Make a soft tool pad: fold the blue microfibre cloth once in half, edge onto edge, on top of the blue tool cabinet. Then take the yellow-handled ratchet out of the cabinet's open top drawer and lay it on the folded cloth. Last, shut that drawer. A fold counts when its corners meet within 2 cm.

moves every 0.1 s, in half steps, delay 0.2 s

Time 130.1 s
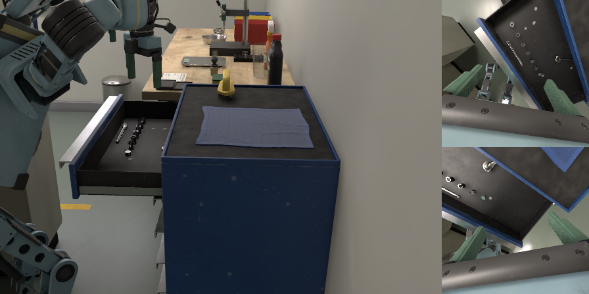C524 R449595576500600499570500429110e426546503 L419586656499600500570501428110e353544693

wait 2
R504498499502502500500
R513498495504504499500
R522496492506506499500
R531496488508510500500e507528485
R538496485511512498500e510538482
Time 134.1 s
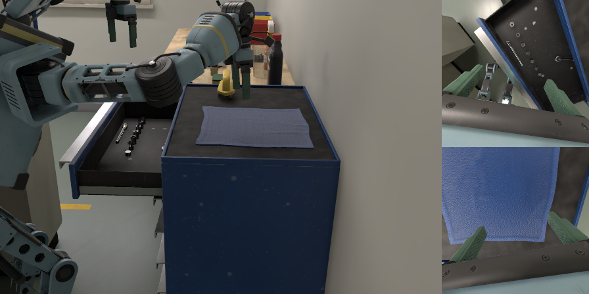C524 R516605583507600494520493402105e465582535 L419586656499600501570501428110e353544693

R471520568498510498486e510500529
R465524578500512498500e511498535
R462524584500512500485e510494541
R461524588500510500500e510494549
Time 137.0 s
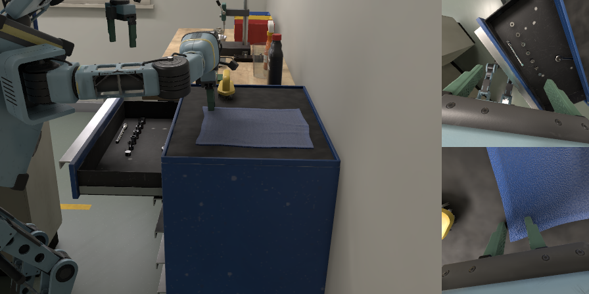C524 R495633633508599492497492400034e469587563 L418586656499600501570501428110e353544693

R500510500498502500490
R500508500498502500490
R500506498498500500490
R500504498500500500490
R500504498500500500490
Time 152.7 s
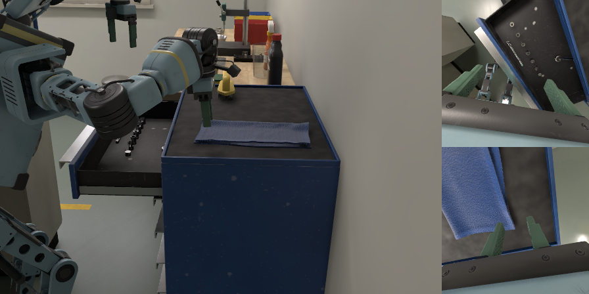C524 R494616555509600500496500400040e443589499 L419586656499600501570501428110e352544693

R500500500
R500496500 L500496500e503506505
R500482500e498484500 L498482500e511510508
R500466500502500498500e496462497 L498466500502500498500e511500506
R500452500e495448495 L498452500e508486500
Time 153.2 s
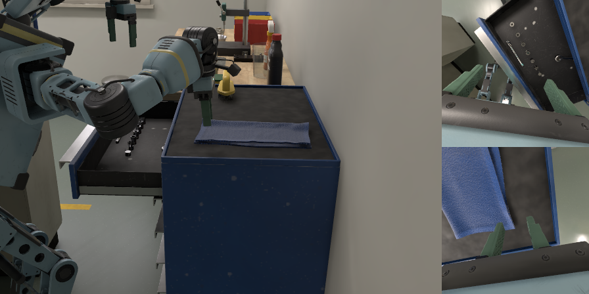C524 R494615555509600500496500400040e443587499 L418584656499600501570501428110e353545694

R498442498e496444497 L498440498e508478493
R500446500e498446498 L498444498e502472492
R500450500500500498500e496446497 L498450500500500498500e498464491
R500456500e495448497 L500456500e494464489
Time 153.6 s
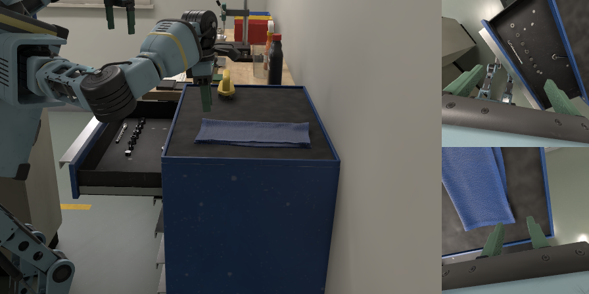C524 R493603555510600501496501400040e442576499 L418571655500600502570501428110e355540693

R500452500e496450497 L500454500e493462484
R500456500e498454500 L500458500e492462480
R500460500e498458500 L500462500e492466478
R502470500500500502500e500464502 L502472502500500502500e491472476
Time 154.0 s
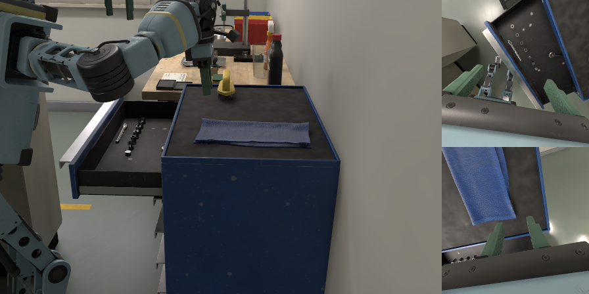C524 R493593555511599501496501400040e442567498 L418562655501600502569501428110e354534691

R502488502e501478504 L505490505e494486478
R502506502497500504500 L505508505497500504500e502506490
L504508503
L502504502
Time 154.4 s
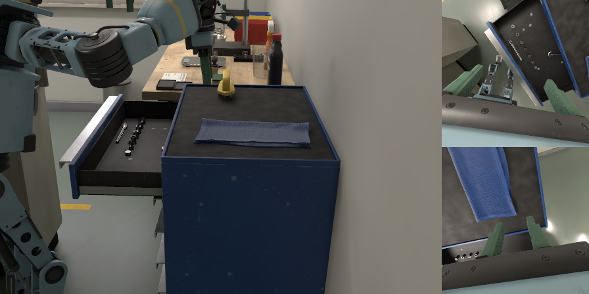C524 R494588555509600500496501400040e442560499 L418558655500600501569501428110e352528685

hold
hold
L497514495500500500493e495496505
L499538496500500500477e492500511
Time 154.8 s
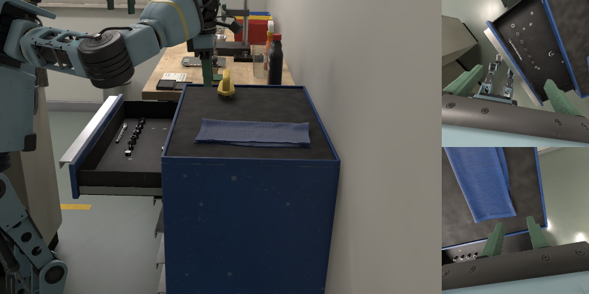C524 R494589555508600500496500400040e442560500 L419559656499600500569501428110e352529686

L499566494e494518519
L496584491500500498481
L494602489
L494602489500500498480
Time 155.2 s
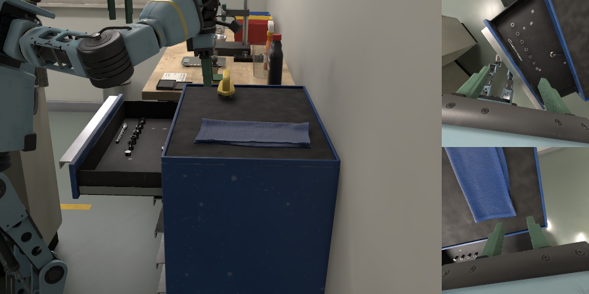C524 R494589555509600500496500400040e442560499 L418569655499600501569501428080e351530688

L496602489
L495606487500500500480
L495604487
L494606489500500500480
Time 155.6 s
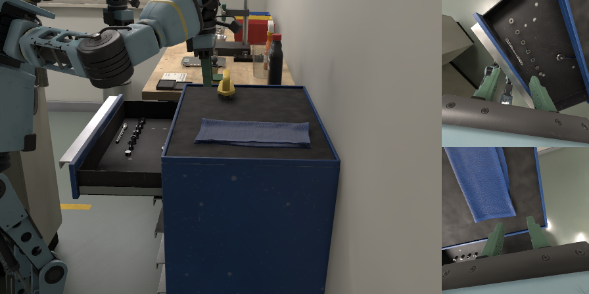C524 R494589555509600500496500400040e442560499 L417595652500600501569501428039e352544694

L494606489
R500500502 L494604489498500498485
R492508511500502500500 L494602489
R481518523500506500500 L496596491500498500494
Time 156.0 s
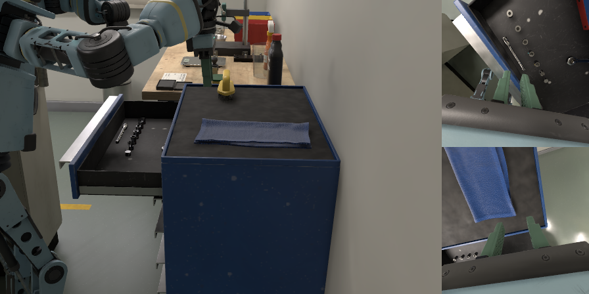C524 R494589555509600500496500400040e442560500 L415619649500600500569500428006e353557695

R467532538498510498500 L498590491
R457544550498514498500 L499582496
R449552557500516498500 L500574500
R444554562500518498497 L498564502
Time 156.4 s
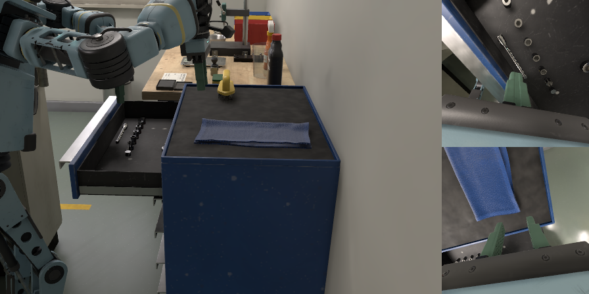C524 R489595561510599498491499400040e442561500 L415636647500600500570500429000e354565694

R444556564500518498497 L485542501e495514503
R443556566500518498500 L474522499
R444556564500518498500 L467504501
R444556562498518498500 L463502500
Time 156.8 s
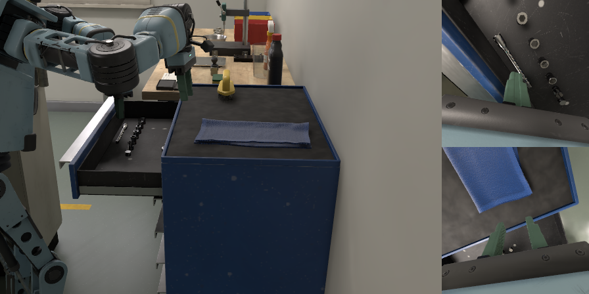C524 R477607575512599497477499403037e445565504 L413648647500600500570500429000e354572693

R444556564498518498500 L455500501
R441554565500518498500 L449500501
R442554563500518498500 L445500501
R444556564500518498500 L447500501
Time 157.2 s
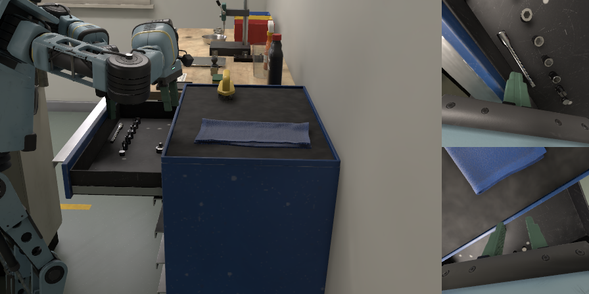C524 R465619589513599494465499407037e450574514 L405649648501600500570500429000e350572697

R446558562500516498500 L451500500
R447562558498516498500 L459498500
R457564548498514498500 L480486500
R470566537500510498500 L498468500500500500500
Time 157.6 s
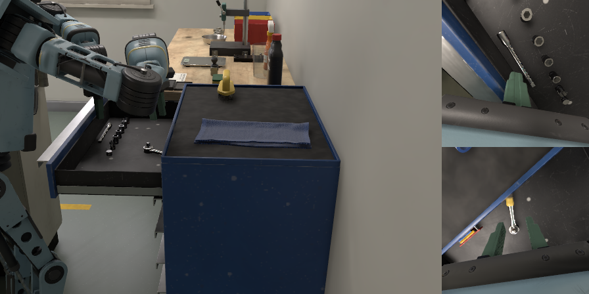C524 R451633604514599492451500413037e453589533 L394649648500600500570500429000e345571703

R484556519 L496444499
R495544505 L476432499
R500522500 L441444500
L410466501
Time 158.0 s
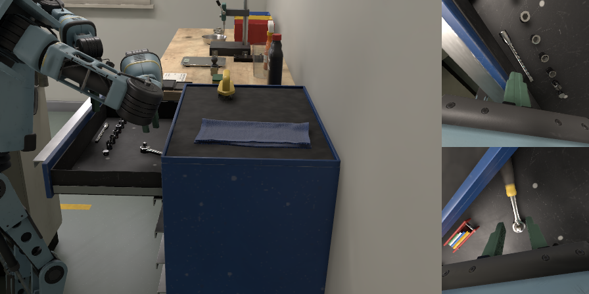C524 R447646609515598491447500415037e451596538 L391638648501600500570500428000e343565706

L400480501
L408484501
L429488499
L451492500
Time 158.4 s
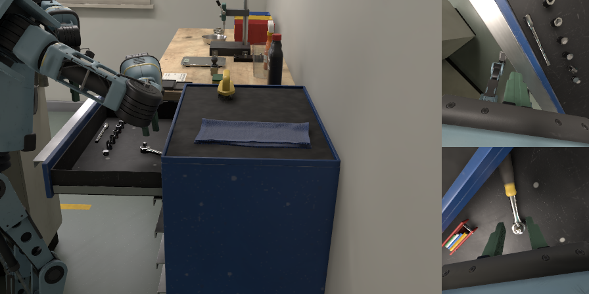C524 R447647609515598491448500415037e451597537 L374633648501600500570500428000e335562711

L473496501e489490506
L492500500
hold
hold
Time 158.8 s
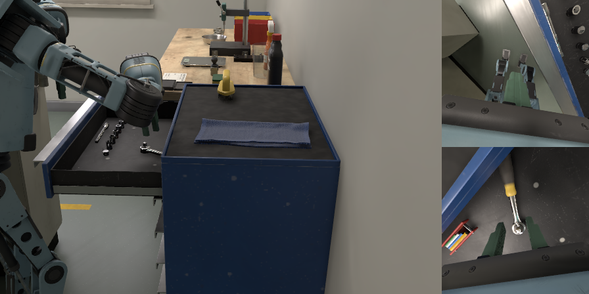C524 R447646609515598491448500415037e451596537 L365631648501600500570500429000e329559715

R502514498500502500500 L500500500
R507532497
R509548494
R512556492500502500500
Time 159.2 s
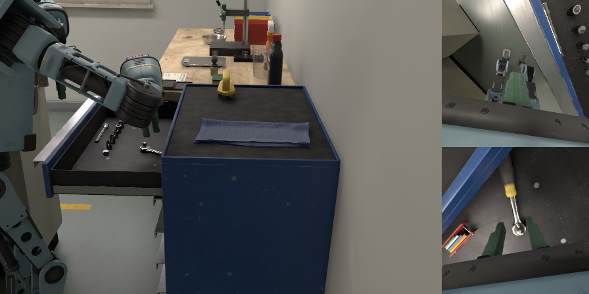C524 R448650608515598491447500415037e450597537 L365631648500600500570500429000e329559715

R509550494
R505542497
R502532498
R502526498
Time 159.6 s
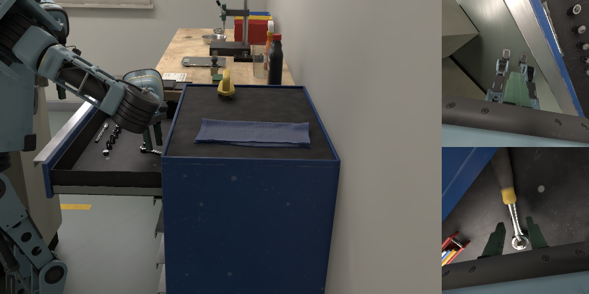C524 R450660607515598491446500416037e448601536 L365631648500600500570500429000e329559715

R502514498
hold
R500500500
R500500500500500500463
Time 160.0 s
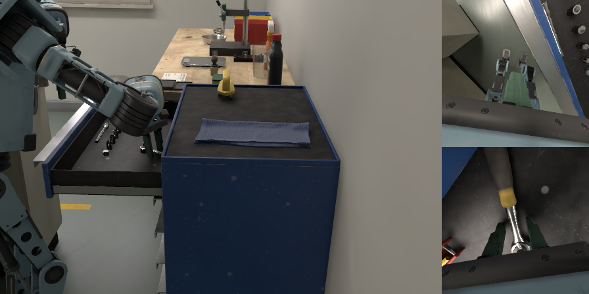C524 R450664607515598491446500416037e448602535 L365631648500600500570500429000e329559715

hold
hold
hold
R500500500
hold
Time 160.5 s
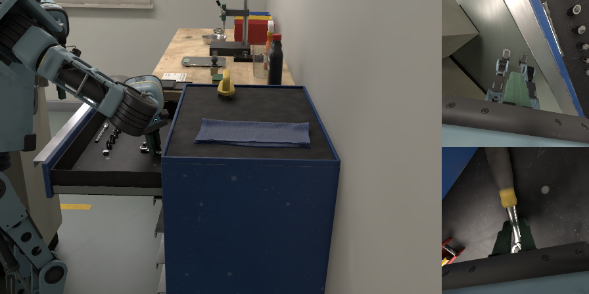C524 R450664607515598491446500416015e448602535 L365631648500600500570500429000e329559715

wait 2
R500502500
hold
R500500500
R496484499
R488470499e508486500
R465468503
R436476501
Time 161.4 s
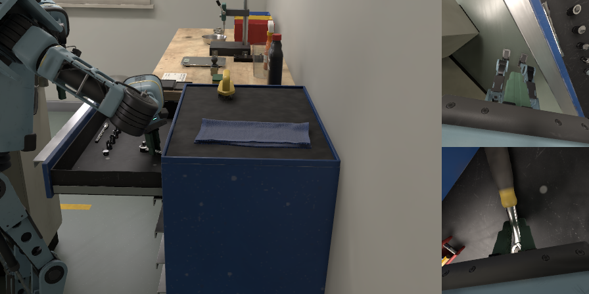C524 R449662607515598491446500416014e448602535 L365631648500600500570500429000e329560715

R420484502
R420486502
R425476505
R437456509
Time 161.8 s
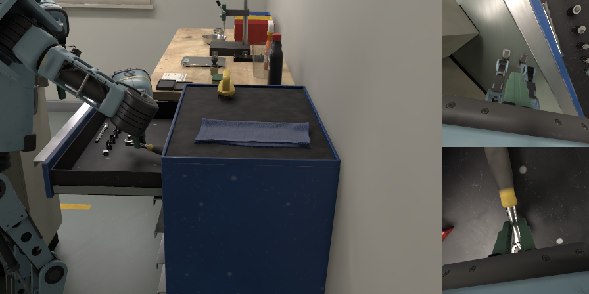C524 R436657607515598491446500416014e448602537 L365631648500600500570500429000e329559715

R462426516e511492543
R487404522e530456549
R499398524e542426552
R501404523e541416548
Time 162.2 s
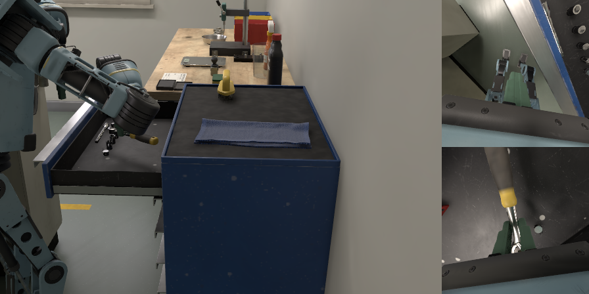C524 R425643610515598491446501416014e450601547 L365631648500600500570500429000e329560715

R500424518e529426537
R499446512e519444525
R501472506e510470512
Re503492505
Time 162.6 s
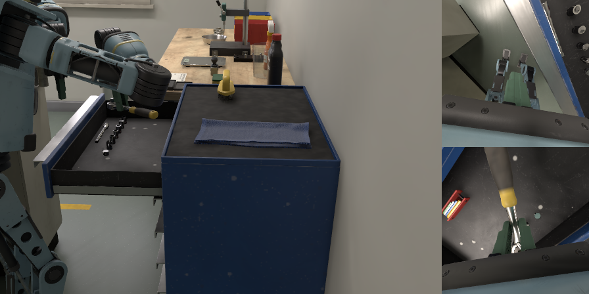C524 R425627614515598491446501416014e455589554 L365631648500600500570500429000e329560715

R500498500
R500498500
R502498498
R518496494e506480483
R536492485e509460465
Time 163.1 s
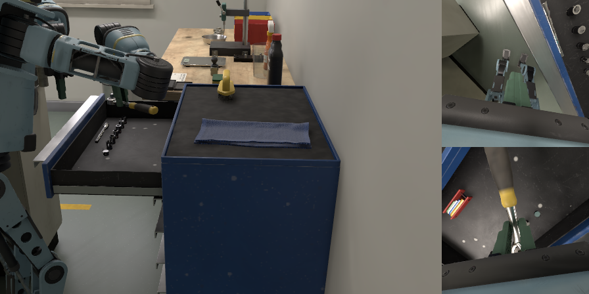C524 R425625615515598491446500416014e457585555 L365631648500600500570500429000e330560715

R562488476e512442443
R582488468500498500500e505450427
R594490463500494500500e497466420
R598492459500488498500e492476423
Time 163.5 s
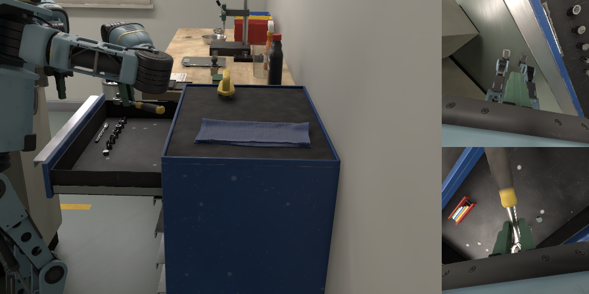C524 R433624612515598491446500416014e458578548 L365631648500600500570500429000e329560715

R603496458500486498500e488482430
R602498460500486498500e488484440
R600496462500486498500e486484450
R598498459498486500500e488488461
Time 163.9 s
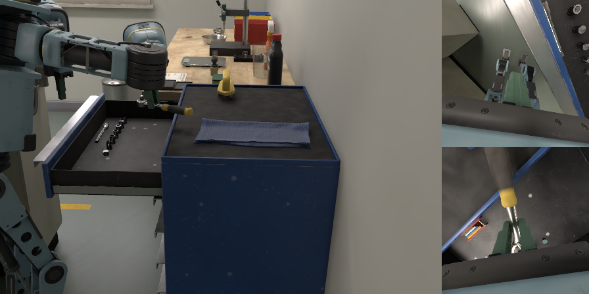C524 R454623603515599492453500412014e457572531 L365631648500600500570500429000e329560715

R600496460500486498500
R602500460500484498500
R602498460500484498500
R600496460500486500500
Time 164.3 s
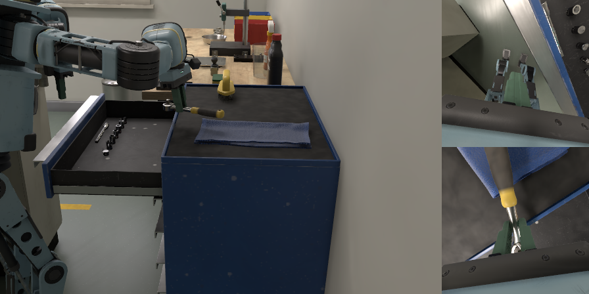C524 R478623593516598494463500407014e454569520 L365631648500600500570500429000e329560715

R600498460498486498500
R598498461498486498500
R595502465500486498500
R589508468500486498500
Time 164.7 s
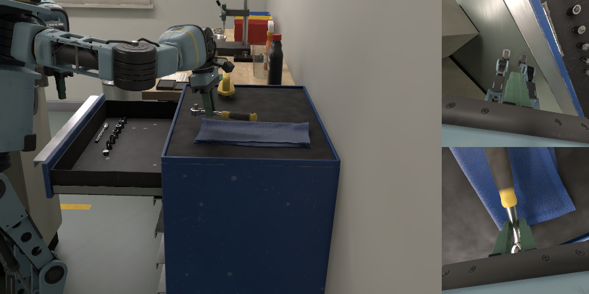C524 R500622584517598495474500403014e453568519 L365631648500600500570500429000e329560715

R560522478
R531532490500494500500 L500502500
R511534498 L502516500501500496500
R502530500500500500525 L504534501500500492500
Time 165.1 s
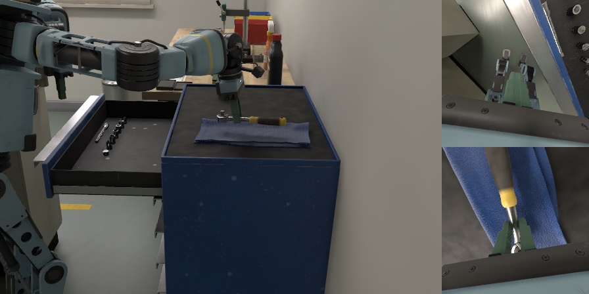C524 R515625578517598497481500402014e454570522 L365631648500600500570500429000e329560715

R500520502 L508554500499500485500
R500506502 L508566500499500484500
R500498502 L508558500501500486500
L506542501500500490500
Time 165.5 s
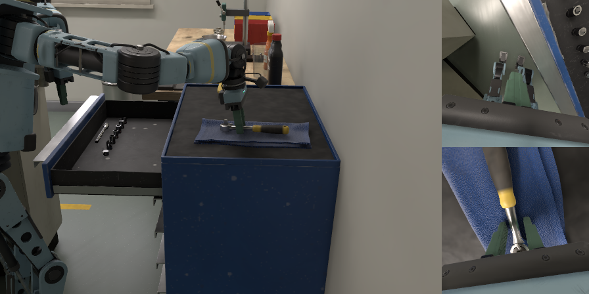C524 R517631577517599497482500402037e455572523 L366638648506600500570496429000e329565715

R500498500 L504522501
L502506500500500498500
hold
hold
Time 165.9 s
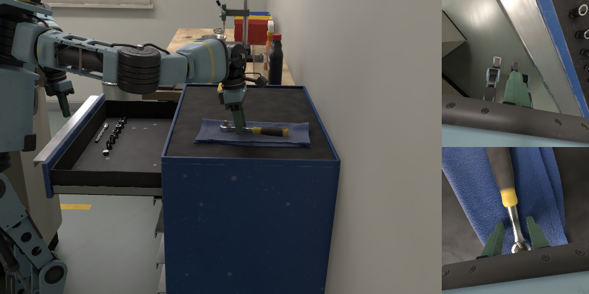C524 R517631577517598497482500402039e455572523 L367648648514599500569490428000e327572715

L500500500
hold
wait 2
R500484500 L514500501
R498466500 L529500500500500498500
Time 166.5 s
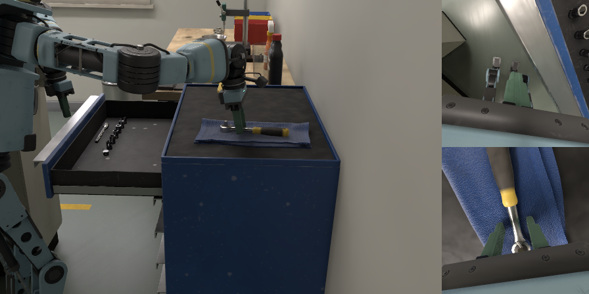C524 R517631577517598497482500402039e455572523 L367648648514599500569490428000e328572715

R490446498 L545500499
R480434496 L557500500499500496500
R469424493 L576500500500500492500
R457424491 L596500500501500488500
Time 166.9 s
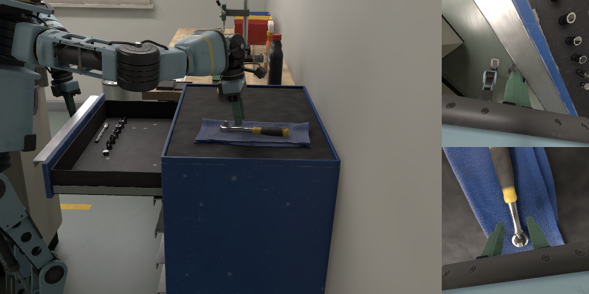C524 R515622577517598497482500402039e454570522 L374648648514599500569490428000e330572714

R453422488500500500500 L604500501501500486500
R451422488e488472471 L604500501499500485500
R453426490 L600500503499500485500
R457434493 L598500502501500486500
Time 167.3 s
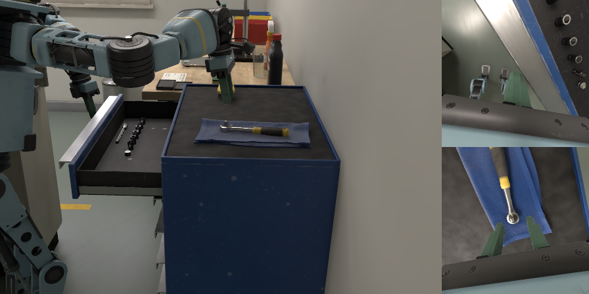C524 R505603575518598497482501402039e452563515 L396648647523597500568483428000e339573708

R468450495 L602500503501500486500
R480466496 L602500503501500488500
R490484498 L602500503501498486500
R498496500 L600500503501498486500
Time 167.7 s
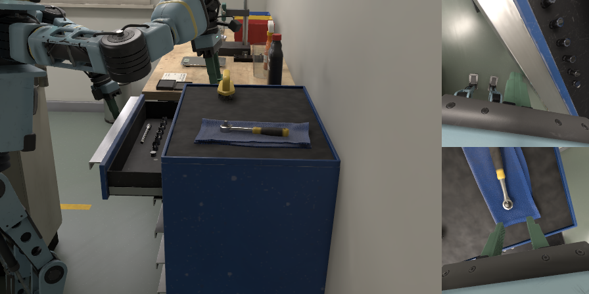C524 R498592574518598497482501402039e450561512 L414648647531595499566478428000e345574702

L600500503501500486500
L597500504501500488500
L585500504501500488500
L571500503500500490500
